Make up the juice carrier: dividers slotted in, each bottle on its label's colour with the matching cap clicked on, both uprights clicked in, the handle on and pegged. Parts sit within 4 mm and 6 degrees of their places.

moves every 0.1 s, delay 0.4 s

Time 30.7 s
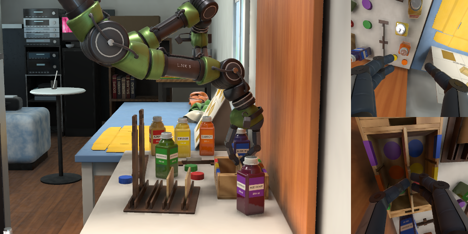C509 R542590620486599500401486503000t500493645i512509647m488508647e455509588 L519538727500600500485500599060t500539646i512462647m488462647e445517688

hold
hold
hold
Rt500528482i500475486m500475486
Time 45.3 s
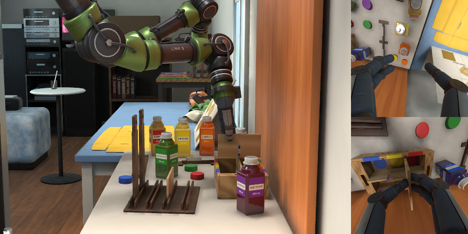C509 R535573627515598514501486599000t500491644i512507646m488507646e451509594 L519538727500600500485500599060t500539646i512462647m488462647e445517688

R498500500
R496502500500500498500
R495503501500501496500
R495504501
R496504500500500497500t500524486i500476486m500476486
R497504500
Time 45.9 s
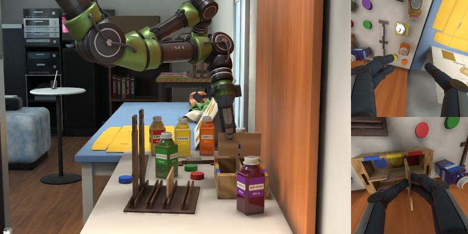C509 R535573627515598514501486599000t500491644i512507646m488507646e451509594 L519538727500600500485500599060t500539646i512462647m488462647e445517688

R498503501500500499500
R499503501
R499503500
R499503499
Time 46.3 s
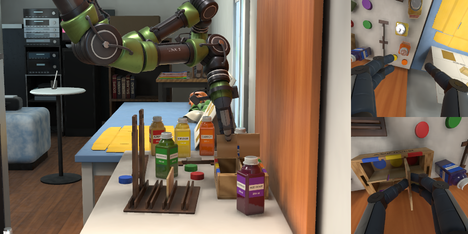C509 R534574627518597513501486599000t500491644i512507646m488507646e449511593 L519538727500600500485500599060t500539646i512462647m488462647e445517688

R499504498
R500504498
R500504497500499500500
R500503498
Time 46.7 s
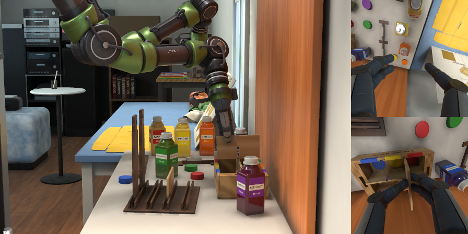C509 R534575628519597513501486599000t500491644i512507646m488507646e449511594 L519538727500600500485500599060t500539646i512462647m488462647e445517688

hold
R499501500500501500500
R498501501
hold
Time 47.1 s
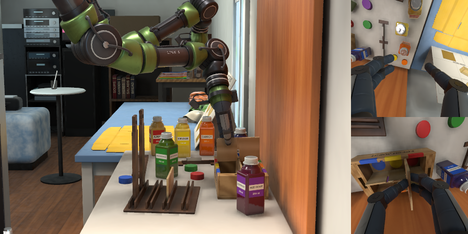C509 R534577627519597513501486599000t500491644i512507646m488507646e449511594 L519538727500600500485500599060t500539646i512462647m488462647e445517688

hold
R499500499
R499500497500499499500
hold
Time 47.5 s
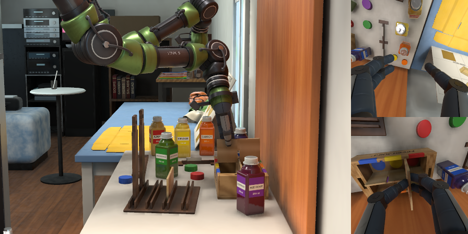C509 R534578627519597513501486599000t500491644i512507646m488507646e450510594 L519538727500600500485500599060t500539646i512462647m488462647e445517688

R498500498
R498500499500500500500
R497500500
R497501500500501501500
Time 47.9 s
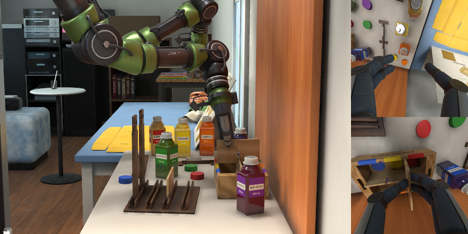C509 R534578627519597513501486599000t500491644i512507646m488507646e449511594 L519538727500600500485500599060t500539646i512462647m488462647e445517688

R498500499500502501500
hold
R499500499500501501500
R499500499501499501500
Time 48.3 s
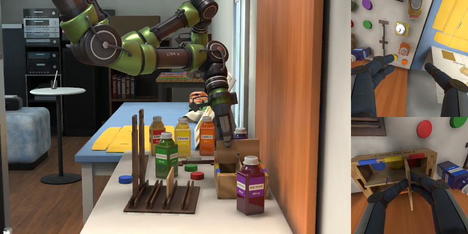C509 R534578627519597513501486599000t500491644i512507646m488507646e449511594 L519538727500600500485500599060t500539646i512462647m488462647e445517688

R499500500501497502500
hold
R500500499
R500500499500501501500
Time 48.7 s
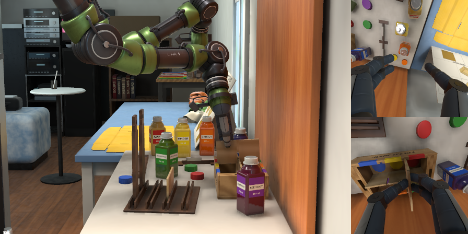C509 R534578627518597513502487599000t500491644i512507646m488507646e450510594 L519538727500600500485500599060t500539646i512462647m488462647e445517688

R499500498500503501500
R499500498
R499500498500501501500
R499500499500499501500
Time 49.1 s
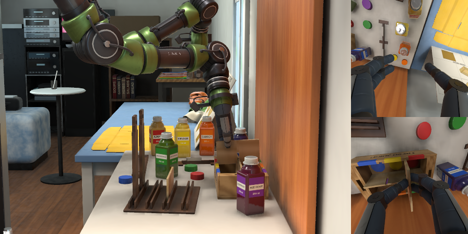C509 R534579627517598514500486599000t500491644i512507646m488507646e450510594 L519538727500600500485500599060t500539646i512462647m488462647e445517688

R500500500500497501500
hold
R500501499500499501500
R500501499500501501500
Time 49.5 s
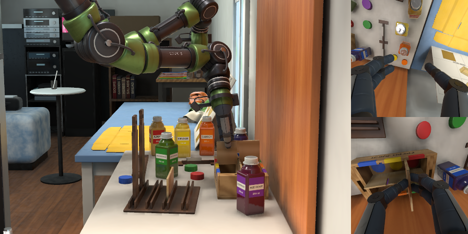C509 R534579627516598513502486599000t500491644i512507646m488507646e451509594 L519538727500600500485500599060t500539646i512462647m488462647e445517688

hold
hold
hold
hold
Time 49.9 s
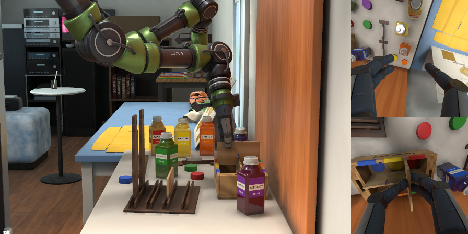C509 R534579627515598514500486599000t500491644i512507646m488507646e452509595 L519538727500600500485500599060t500539646i512462647m488462647e445517688

R499500499
R499503499
R499505499
R499506499
R499507499
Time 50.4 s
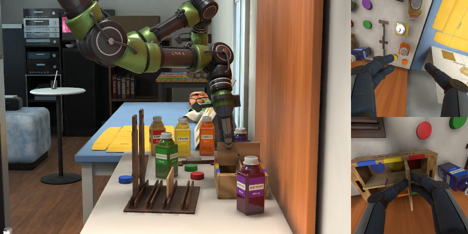C509 R535580627514598513502486599000t500491644i512507646m488507646e452508595 L519538727500600500485500599060t500539646i512462647m488462647e445517688

R499507499
R498507498
R499507499
R499507499
